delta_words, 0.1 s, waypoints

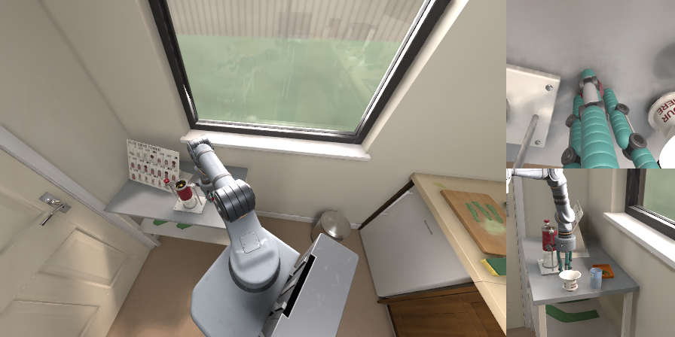R -267 971 598, 0 100 0, 62 0 78, 28. Base. Camera 989, 0 75 67, 100 0 0

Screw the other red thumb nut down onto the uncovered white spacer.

R up 3 close 5 B500500500
